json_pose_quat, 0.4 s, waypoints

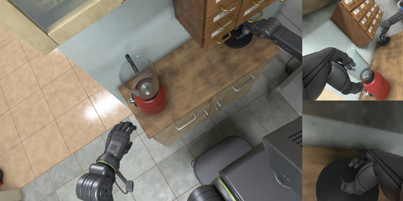R 595 -373 857, 21 35 -91, 87 -50 0, 42, tips 13 13 104, 20 64 106, 5 70 106, -8 33 49, -18 33 44. L 364 295 1197, 25 -27 -93, -62 69 -37, 40, tips 13 -13 104, 17 -66 105, 4 -66 105, -10 -66 102, -23 -68 92. Camera 186 174 1869, 34 1 -94, -52 -83 -19
{"right": {"position": [0.595, -0.373, 0.857], "rotation": [0.104, -0.846, -0.490, -0.182], "gripper": 0.042, "thumb": [0.013, 0.013, 0.104], "index": [0.020, 0.064, 0.106], "middle": [0.005, 0.070, 0.106], "ring": [-0.008, 0.033, 0.049], "little": [-0.018, 0.033, 0.044]}, "left": {"position": [0.364, 0.295, 1.197], "rotation": [0.068, -0.349, 0.918, -0.175], "gripper": 0.040, "thumb": [0.013, -0.013, 0.104], "index": [0.017, -0.066, 0.105], "middle": [0.004, -0.066, 0.105], "ring": [-0.010, -0.066, 0.102], "little": [-0.023, -0.068, 0.092]}}

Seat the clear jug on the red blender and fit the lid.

{"right": {"position": [0.584, -0.365, 0.861], "rotation": [0.111, -0.845, -0.494, -0.173], "gripper": 0.027, "thumb": [0.014, 0.031, 0.101], "index": [0.019, 0.060, 0.105], "middle": [0.005, 0.058, 0.103], "ring": [-0.008, 0.034, 0.049], "little": [-0.018, 0.034, 0.043]}}
